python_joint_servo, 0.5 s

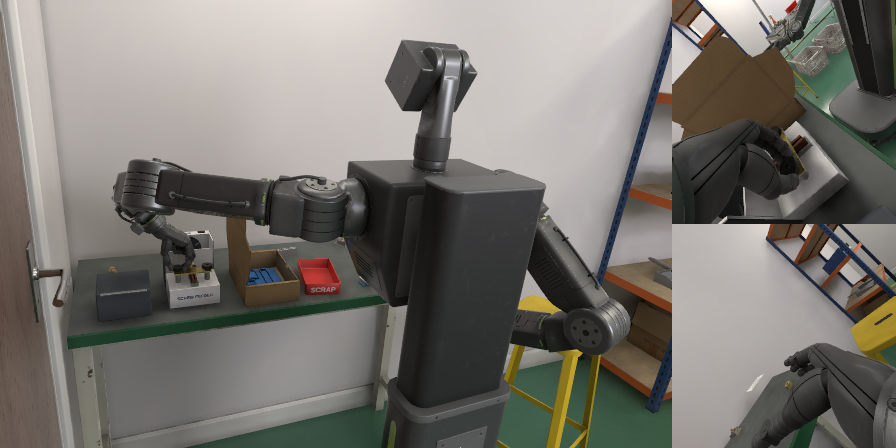R joints -57 15 -7 128 63 43 35, 289 -261 89, 96 28 5, 28 -96 4, 81, tips 13 -10 103, 18 89 104, 3 90 105, -11 90 102, -24 88 86. L joints 98 64 -123 68 142 -74 -105, 482 408 100, -1 1 -100, 5 100 1, 17, tips 12 -25 104, 20 -55 105, 5 -54 104, -8 -33 54, -18 -33 48. Torso joints 717. Base. Camera -693 541 653, 85 -41 -34, -41 -91 8
right.servo_j([-0.987, 0.264, -0.116, 2.239, 1.103, 0.744, 0.608])
right.gripper.move(0.081)
right.move_thumb(0.013, -0.010, 0.103)
right.move_index(0.018, 0.089, 0.104)
right.move_middle(0.003, 0.090, 0.105)
right.move_ring(-0.011, 0.090, 0.102)
right.move_little(-0.024, 0.088, 0.086)
left.servo_j([1.713, 1.120, -2.149, 1.194, 2.475, -1.284, -1.836])
left.gripper.move(0.017)
left.move_thumb(0.012, -0.025, 0.104)
left.move_index(0.020, -0.055, 0.105)
left.move_middle(0.005, -0.054, 0.104)
left.move_ring(-0.008, -0.033, 0.054)
left.move_little(-0.018, -0.033, 0.048)
torso.move(0.717)
base.move(0.000, 0.000, 0.000)

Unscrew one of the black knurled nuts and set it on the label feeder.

right.servo_j([-0.988, 0.262, -0.117, 2.241, 1.104, 0.742, 0.604])
left.servo_j([1.852, 1.455, -2.195, 1.750, 1.725, -0.610, -0.301])
left.gripper.move(0.001)
left.move_thumb(0.016, -0.050, 0.094)
left.move_index(0.018, -0.041, 0.100)
left.move_middle(0.004, -0.043, 0.100)
left.move_ring(-0.008, -0.033, 0.050)
left.move_little(-0.017, -0.033, 0.045)
